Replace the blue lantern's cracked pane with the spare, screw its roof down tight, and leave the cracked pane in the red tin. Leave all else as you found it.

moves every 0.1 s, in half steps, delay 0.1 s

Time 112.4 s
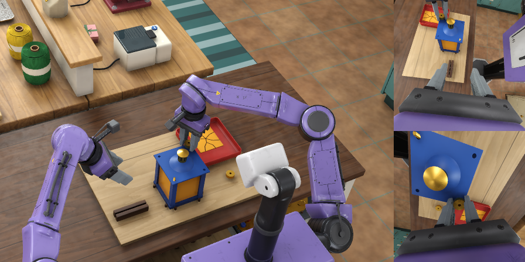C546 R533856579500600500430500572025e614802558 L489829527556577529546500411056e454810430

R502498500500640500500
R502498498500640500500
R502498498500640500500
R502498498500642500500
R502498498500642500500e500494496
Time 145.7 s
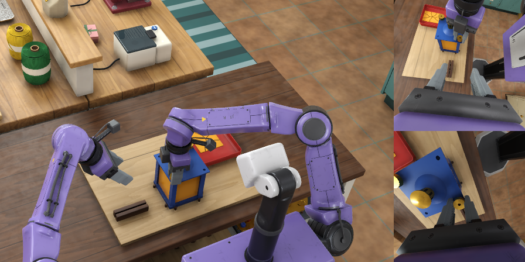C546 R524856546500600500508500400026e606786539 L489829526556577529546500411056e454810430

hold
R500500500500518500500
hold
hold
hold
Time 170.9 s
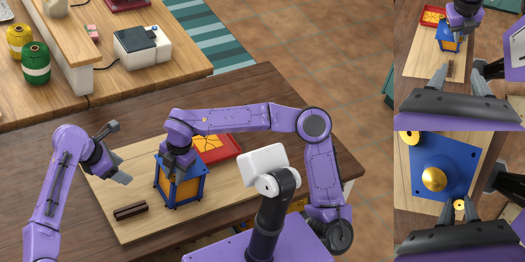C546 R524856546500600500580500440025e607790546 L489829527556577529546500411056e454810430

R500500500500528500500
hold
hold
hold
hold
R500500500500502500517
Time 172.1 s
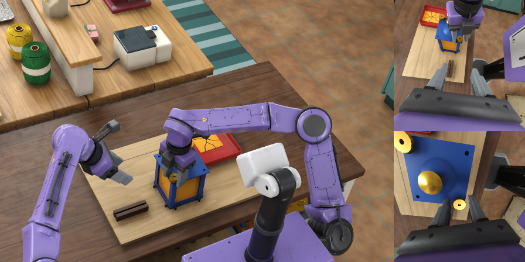C546 R523856546499600500574501433042e607789545 L489829527556577529546500411056e454810430

R498432504515446513500
R504422506521434515518
R517424509525428516500
R537440514529428512500
R559456521529428510500
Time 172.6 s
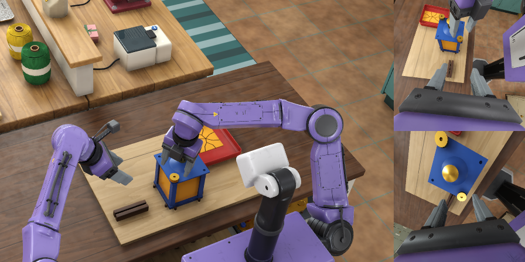C546 R525842548487599511594515469060e617786543 L489829526556577529546500411056e454810430

R573468524532428508500
R581474527534428506500
R583478527538430504500
R585478527540432502500
R583478525542434500500e614542505
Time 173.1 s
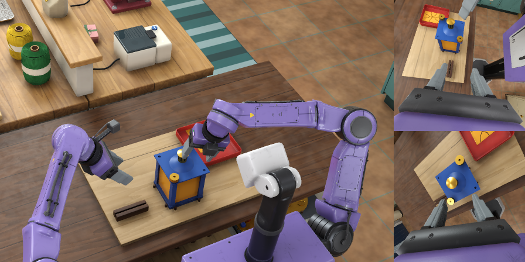C546 R540835553473593525594521525060e642788544 L489829527556577529546500411056e454810430

R583478525542434496500e609560512
R579478525542440494500e597568514
R571480524538448494500e586566509
R555484519530460496500e564556506
R535490512520472495500e542540504
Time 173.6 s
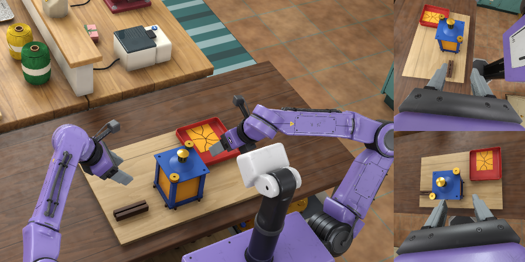C546 R557831558460584536573505568060e662801546 L489829527556577529546500411056e454810430

R520494505512486497500e522526505
R508498502506494498500
hold
hold
hold
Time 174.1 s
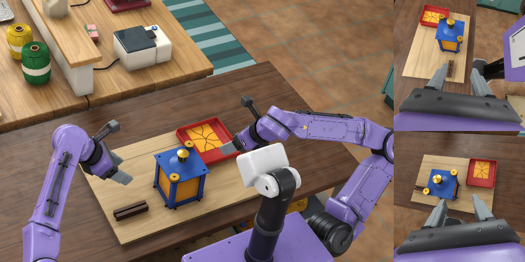C546 R560830559458582539567499575060e665805547 L489829527556577529546500411056e454810430

hold
hold
hold
hold
hold
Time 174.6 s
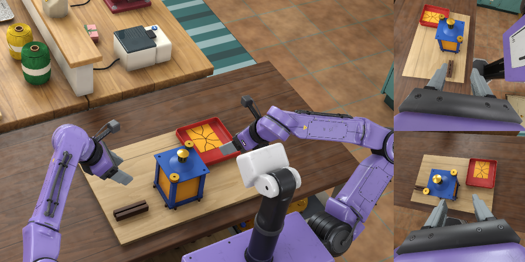C546 R560830559458582539567499575060e665805547 L489829527556577529546500411056e454810430

hold
hold
hold
hold
hold
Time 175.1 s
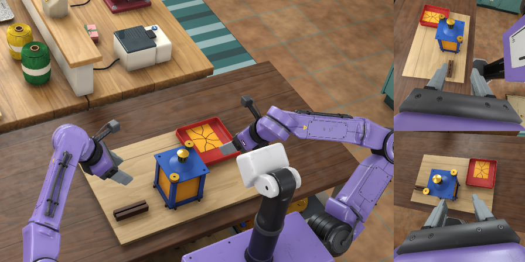C546 R560830559458582539567499575060e665805547 L489829527556577529546500411056e454810430

done
